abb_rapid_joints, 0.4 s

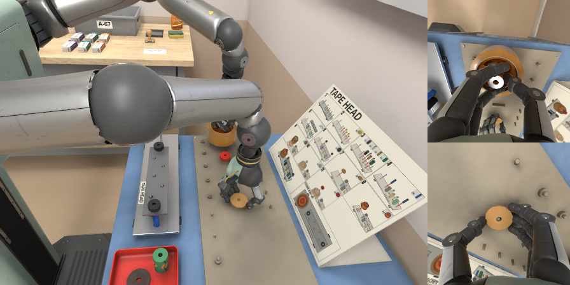R joints 102 9 -123 66 -66 23 14, 642 -99 17, 0 0 -100, -70 71 -1, 44, tips 0 -31 144, 23 25 146, 0 32 146, -23 24 146. L joints 112 17 -128 73 -67 32 -35, 631 170 80, -5 -1 -100, 100 0 -5, 20, tips 0 16 145, 23 8 142, 0 -22 147, -23 7 143. Torso joints 712. Base. Camera 476 -539 583, 14 77 -63, 99 -12 7
T_ROB_R: MoveAbsJ [102.5,8.6,-123.1,65.9,-65.8,23.2,13.9], vmax, fine, tool0;
T_ROB_R: g_MoveTo 44.3;
T_ROB_R: Set_thumb [0.0,-30.5,144.4];
T_ROB_R: Set_index [23.0,24.7,146.0];
T_ROB_R: Set_middle [0.0,31.5,146.2];
T_ROB_R: Set_ring [-23.0,24.0,145.6];
T_ROB_L: MoveAbsJ [112.1,16.5,-128.2,72.8,-66.8,31.6,-35.0], vmax, fine, tool0;
T_ROB_L: g_MoveTo 20.0;
T_ROB_L: Set_thumb [0.0,15.7,144.9];
T_ROB_L: Set_index [23.0,8.4,142.4];
T_ROB_L: Set_middle [0.0,-22.0,147.1];
T_ROB_L: Set_ring [-23.0,6.7,142.5];
Set_torso [712.1];
Set_base [0.0,0.0,0.0];

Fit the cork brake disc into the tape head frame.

T_ROB_R: MoveAbsJ [103.1,8.7,-122.8,66.2,-66.4,23.3,14.1], vmax, fine, tool0;
T_ROB_R: g_MoveTo 29.3;
T_ROB_R: Set_thumb [0.0,-22.8,142.8];
T_ROB_R: Set_index [23.0,21.6,145.0];
T_ROB_R: Set_middle [0.0,23.5,145.2];
T_ROB_R: Set_ring [-23.0,22.7,145.8];
T_ROB_L: MoveAbsJ [112.2,16.6,-128.2,72.9,-66.9,31.6,-35.0], vmax, fine, tool0;
T_ROB_L: g_MoveTo 5.3;
T_ROB_L: Set_thumb [0.0,3.2,139.9];
T_ROB_L: Set_index [23.0,7.7,142.5];
T_ROB_L: Set_middle [0.0,-0.7,138.6];
T_ROB_L: Set_ring [-23.0,5.9,142.6];
Set_base [-0.1,-0.1,0.0];
